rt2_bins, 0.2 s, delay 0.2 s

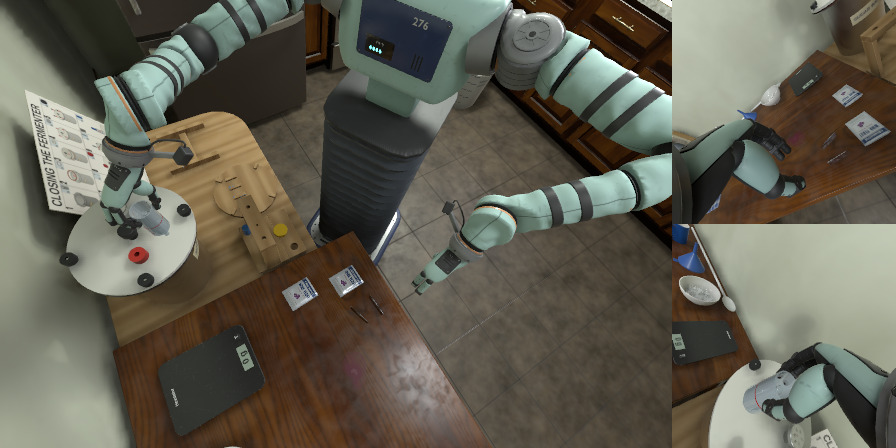R 628 -224 363, -2 1 -100, 99 -14 -2, 31, tips 13 17 104, 18 60 105, 3 60 105. L 411 289 223, 0 0 -100, -97 26 0, 32, tips 13 -17 104, 17 -61 105, 3 -62 105. Base. Camera 696 170 868, -41 -16 -90, -50 87 7

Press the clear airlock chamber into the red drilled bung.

0 144 118 127 128 127 127 205 128 128 128 128 128 128 128 128 128 128 128 128 128 128 128 151 128 128 128 128 128 128 128 128 128 128 128 128
